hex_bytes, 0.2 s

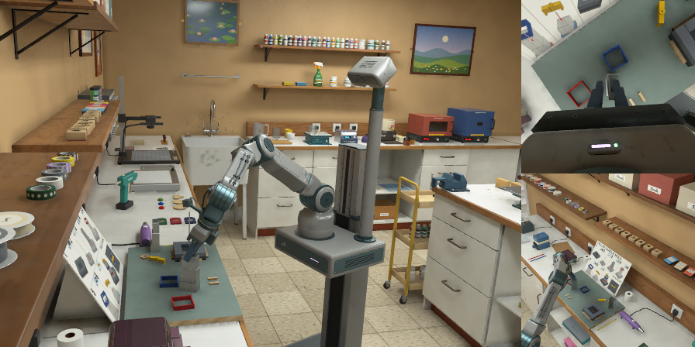R -196 600 1398, -44 89 12, 27 0 96, 18. Camera 737, 1 23 97, 100 -4 0

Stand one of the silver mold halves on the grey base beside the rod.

7D0801858800800800D5D
